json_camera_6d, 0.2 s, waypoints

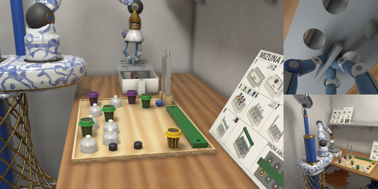R -37 -169 1512, -3 96 29, 99 -1 15, 4, tips 0 -16 146, 4 4 145, -6 4 144. Base. Camera 394, 0 -96 -28
{"arm": {"position": [-0.037, -0.169, 1.512], "rotation": [-0.147, -0.289, 0.946, 0.989, -0.012, 0.150], "gripper": 0.004, "thumb": [0.000, -0.016, 0.146], "index": [0.004, 0.004, 0.145], "middle": [-0.006, 0.004, 0.144]}, "base": [0.000, 0.000, 0.000]}

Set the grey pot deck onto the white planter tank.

{"arm": {"position": [-0.021, -0.169, 1.509], "rotation": [-0.149, -0.288, 0.946, 0.989, -0.020, 0.149], "gripper": 0.011, "thumb": [0.000, 0.004, 0.135], "index": [-0.018, -0.011, 0.126], "middle": [0.014, -0.008, 0.128]}, "base": [0.000, 0.000, 0.000]}
